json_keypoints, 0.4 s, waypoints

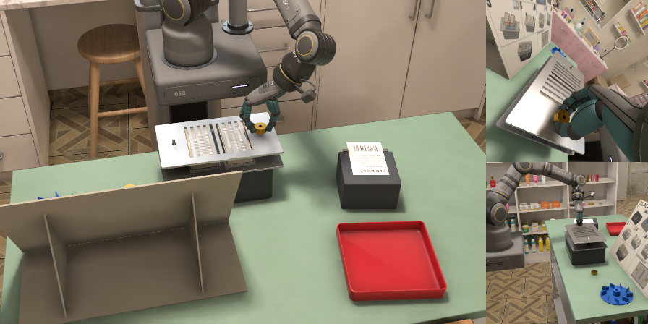R 474 95 922, 0 0 -100, -29 -96 0, 21, tips 13 22 104, 20 55 105, 5 56 105. Base. Camera 1562 -179 1748, -75 16 -64, 21 98 0
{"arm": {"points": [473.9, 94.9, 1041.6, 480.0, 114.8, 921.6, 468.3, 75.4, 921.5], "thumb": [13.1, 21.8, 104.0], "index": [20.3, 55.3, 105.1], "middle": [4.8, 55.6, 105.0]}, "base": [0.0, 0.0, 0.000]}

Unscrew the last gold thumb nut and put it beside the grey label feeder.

{"arm": {"points": [474.2, 95.2, 1042.3, 464.5, 104.5, 922.4, 483.6, 86.4, 922.3], "thumb": [14.6, 44.1, 96.1], "index": [18.3, 45.7, 101.8], "middle": [4.9, 46.3, 100.9]}}
